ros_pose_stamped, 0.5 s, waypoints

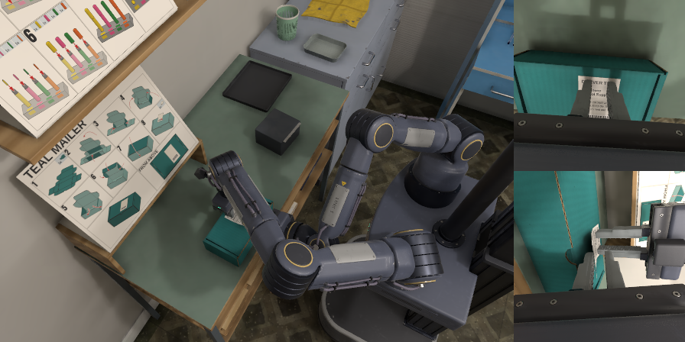R 480 245 937, 97 -3 -26, 26 -1 97, 14. L 547 246 928, 1 0 -100, -1 -100 0, 20. Base. Camera 189 662 1928, 30 -47 -83, -87 -49 -4
right_pose: {position: {x: 0.4803, y: 0.2453, z: 0.9366}, orientation: {x: 0.570, y: 0.552, z: 0.426, w: 0.434}}
right_gripper: {position: 0.0142}
left_pose: {position: {x: 0.5472, y: 0.2456, z: 0.9276}, orientation: {x: -1.000, y: 0.007, z: -0.003, w: 0.001}}
left_gripper: {position: 0.0201}
base: {forward: 0.0000, left: 0.0000, turn_left: 0.000}

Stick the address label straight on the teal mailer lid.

right_pose: {position: {x: 0.4638, y: 0.2448, z: 0.9420}, orientation: {x: 0.570, y: 0.553, z: 0.425, w: 0.434}}
left_pose: {position: {x: 0.5469, y: 0.2459, z: 0.9218}, orientation: {x: -1.000, y: 0.007, z: 0.001, w: 0.000}}
base: {forward: 0.0000, left: 0.0001, turn_left: 0.000}
